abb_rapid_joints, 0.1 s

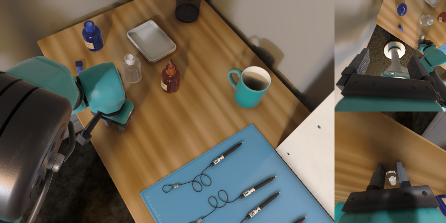R joints -19 57 105 -42 30 44, 626 -35 16, 3 1 -100, -22 98 0, 31. L joints -12 35 75 -20 75 18, 694 243 357, 0 0 -100, 0 -100 0, 94. Camera 420 -332 731, 38 25 -89, 58 -81 2
T_ROB_R: MoveAbsJ [-18.7,56.8,104.6,-41.6,29.7,44.1], vmax, fine, tool0;
T_ROB_R: g_MoveTo 31.5;
T_ROB_L: MoveAbsJ [-11.5,35.4,75.0,-20.3,74.7,17.8], vmax, fine, tool0;
T_ROB_L: g_MoveTo 94.0;

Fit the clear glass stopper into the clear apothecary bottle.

T_ROB_R: g_MoveTo 14.5;
